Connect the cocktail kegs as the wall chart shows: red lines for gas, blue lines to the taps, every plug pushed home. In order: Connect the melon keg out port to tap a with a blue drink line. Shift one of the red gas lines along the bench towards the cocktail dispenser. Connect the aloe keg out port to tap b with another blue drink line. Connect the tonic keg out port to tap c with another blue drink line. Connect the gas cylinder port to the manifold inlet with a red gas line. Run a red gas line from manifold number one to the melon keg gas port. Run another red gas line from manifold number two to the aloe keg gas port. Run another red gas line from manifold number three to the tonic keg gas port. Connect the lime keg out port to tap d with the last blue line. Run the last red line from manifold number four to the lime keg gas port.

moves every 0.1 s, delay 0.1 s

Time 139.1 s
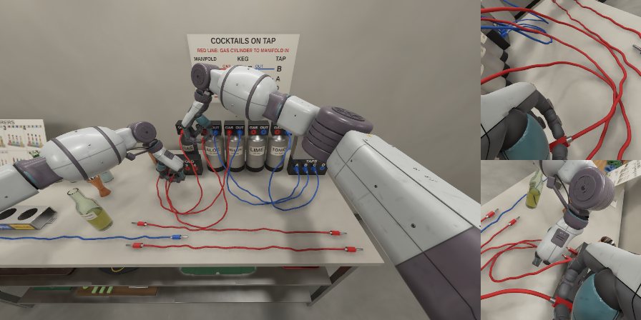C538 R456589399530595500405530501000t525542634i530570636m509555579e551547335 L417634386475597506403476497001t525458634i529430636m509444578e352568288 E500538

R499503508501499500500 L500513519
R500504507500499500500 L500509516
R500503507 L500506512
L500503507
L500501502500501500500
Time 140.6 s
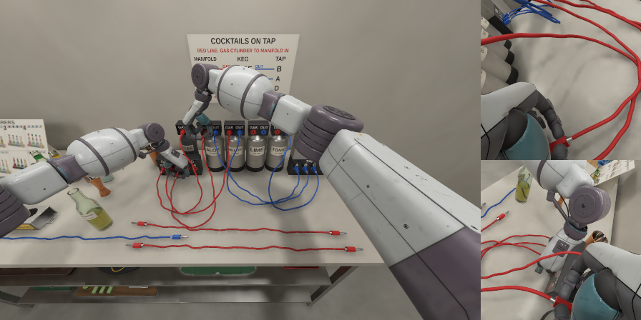C538 R455590406530595501405530506000t526542634i528570636m509555579e546547335 L416640399474596508403475496001t526458634i530430636m509444578e360572297 E500538

R500500506502500500500 L500500506502500500500
R500499505504499500500 L501499504504501500500
R501498505505499500500 L501497502505501500500t505481490e496496497
R501497505505499500500 L501496503505501500500
R501497506505498500500 L501495503505501500500
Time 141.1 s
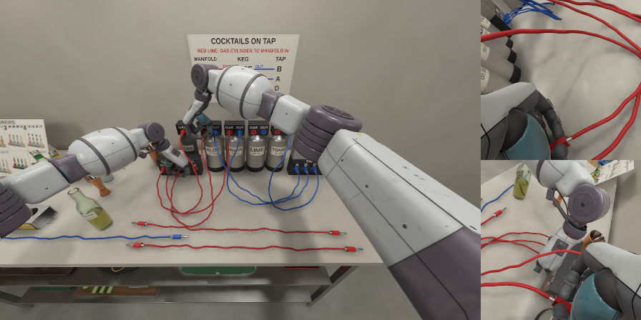C538 R454590409531595505405530507001t528542634i528570636m509555579e546547335 L416640402474596512403475496001t526458634i530430636m509444578e361572297 E500538

R501499507505498500500 L501497503505501500500
R501498508505499500500 L500497505505502500500
R502498509504499500500t498520489i503482489 L501498507505502500500
hold
R503499508
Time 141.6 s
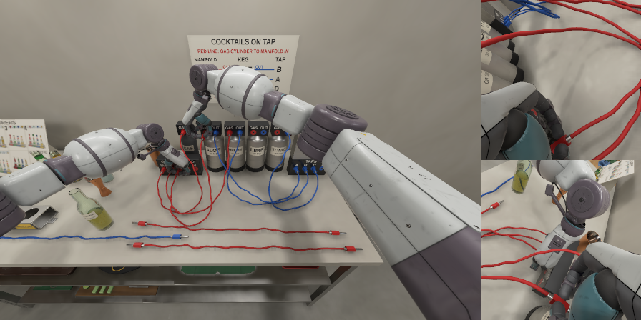C537 R454589410531594514405530507000t532542634i528570636m509555579e549546336 L417639404475594521403475496001t528459634i530429636m509444578e359571296 E500538

hold
hold
hold
R502500503500500500500
R502500498
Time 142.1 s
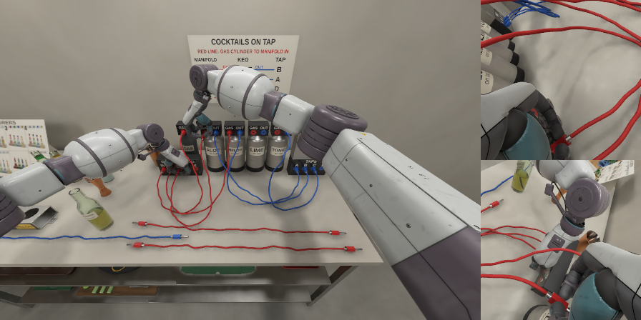C537 R454589411531594515405530507000t532542634i527570636m509555579e549546336 L417639404475594522403475496001t528459634i530429636m509444578e359572296 E500538

R502500493e509498500
R501500489
R501501488495499500500
R500503490490498500500
R500506495488498500500
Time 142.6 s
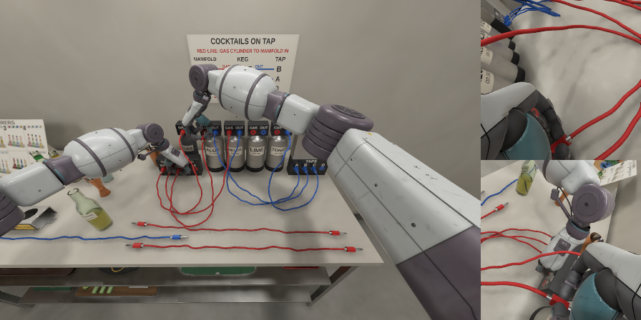C538 R455590405530595510405530503000t529542634i527570636m509555579e550547335 L417639405475594522403475496001t528459634i530430636m509444578e359571295 E500538

R500506497490499499500
hold
R500500498498500500500
hold
hold
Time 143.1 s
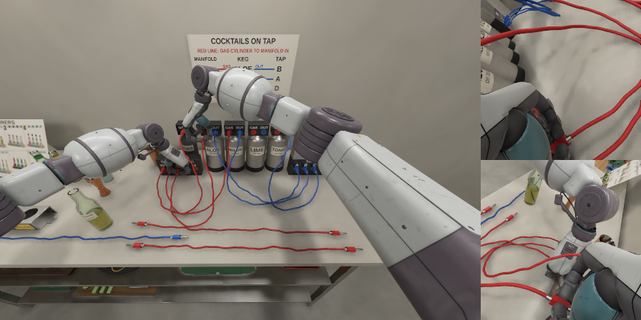C538 R455591404531595501405531500000t529542634i527570636m509555579e546548335 L417639404475594522403475496001t528459634i530430636m509444578e359571295 E500538

R500500507499497500500
R500499514498495500500
R500499514
R499499509501499499500
R500498505505498499500
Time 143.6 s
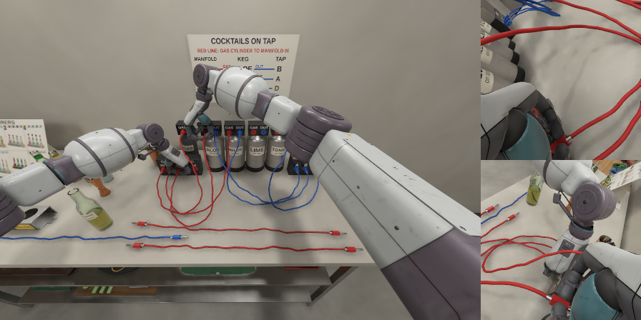C538 R455592409531595500405531495000t529542634i527570636m509555579e541547335 L417639404475594521403475496001t528459634i530430636m509444578e359571295 E500538

R500497503509497500500
R501497502511496500500
R499496501511496500500e519497500
R498494501511496500500e517495500
R498493501511497501500e517496500
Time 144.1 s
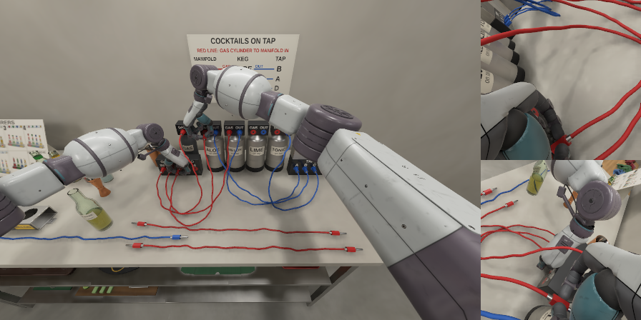C538 R455591411531594517406532494000t529542634i527570636m509555579e545546335 L417639404475594521403475496001t528459634i530430636m509444578e359571295 E500538

R499495503511497501500
R500496504511496501500
R500497504
R500497503503499500500
hold
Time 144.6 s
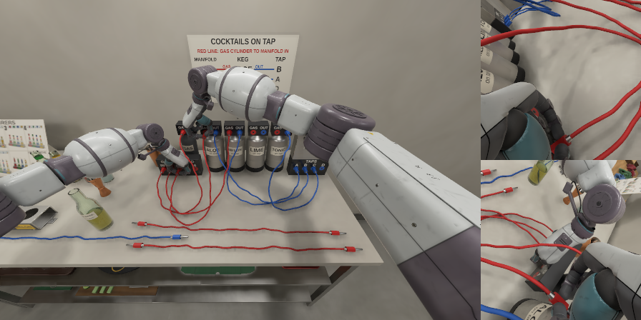C538 R454589413529590533406532494001t529542634i527571637m509555579e552546335 L417639405475594522403475496001t528459634i530430636m509444578e359571296 E500538

hold
R501498502502500500500 L500499500502500500500
R501497503508498501500 L500499501508502500500
R501497504515496501500 L500498502515505500500
R501497505514497501500 L499498502519506500500
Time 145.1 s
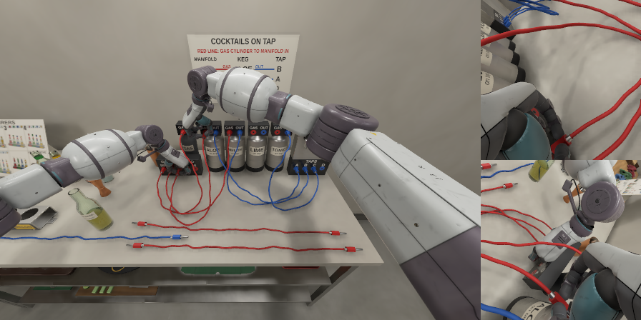C538 R454589413528587540406532495001t530542634i527571637m509555579e554546335 L417639405475593528403475496002t528459634i530430636m509444578e358572294 E500538

R500497505510498501500 L499498504520506500500
L499499506521506500500
R500497505503501501500t500520489i504481487 L499499507520506500500e485502479
L499500509518505500500
R501498504 L499500510515504500500t497480490i501518488
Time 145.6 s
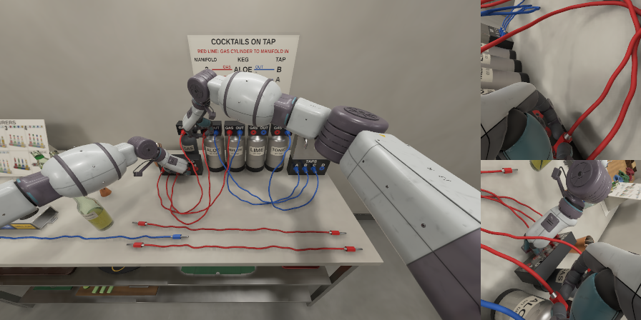C537 R454589415526582550405532497001t530542635i527571637m509555579e560547335 L417638407479578559403475498002t532459634i530429636m509444578e349574283 E500538

L499500512t494480489i501518489
L498500515504501500500
L499500515502500500500
L499500513
hold
